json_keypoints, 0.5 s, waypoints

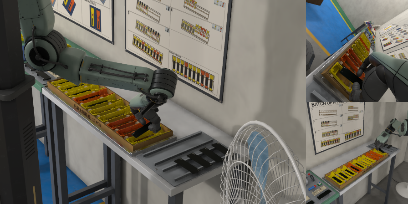R 271 -307 49, 30 -14 -94, 51 86 4, 10, tips 23 36 129, 24 76 131, 8 54 76, -13 51 67. Base. Camera -1048 -807 870, 83 31 -46, 36 -93 2
{"arm": {"points": [235.5, -291.0, 162.4, 263.8, -320.2, 48.5, 279.1, -294.6, 49.7], "thumb": [22.7, 35.8, 128.6], "index": [23.7, 76.0, 130.7], "middle": [8.0, 53.6, 76.2], "ring": [-13.4, 51.0, 67.3]}, "base": [0.0, 0.0, 0.000]}

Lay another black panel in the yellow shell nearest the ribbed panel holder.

{"arm": {"points": [238.4, -293.2, 141.4, 268.3, -319.3, 27.7, 278.4, -302.1, 28.2], "thumb": [22.0, 37.8, 127.6], "index": [23.7, 72.0, 128.7], "middle": [8.0, 53.6, 76.1], "ring": [-13.4, 51.0, 68.3]}, "base": [-0.1, 0.0, 0.000]}
